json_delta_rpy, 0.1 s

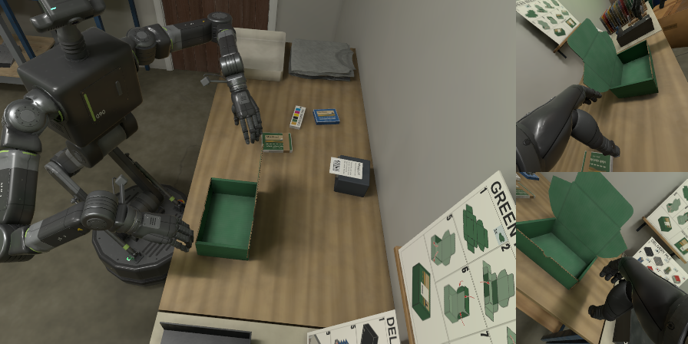R 519 -220 969, 14 10 -98, 81 57 17, 63, tips 15 8 124, 21 85 126, 4 85 125, -13 86 122, -27 88 109. L 450 226 968, 14 -10 -98, -81 56 -17, 96, tips 15 12 123, 21 -106 124, 4 -106 126, -13 -107 122, -28 -104 102. Base. Camera 913 -492 1822, -30 54 -78, 85 52 4

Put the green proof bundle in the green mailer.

{"right": {"position": {"x": 0.3, "y": -0.4, "z": -0.2}}, "left": {"position": {"x": 0.2, "y": -0.4, "z": 0.0}}, "base": {"forward": 2.3, "left": 13.3, "turn_left": -1.3}}
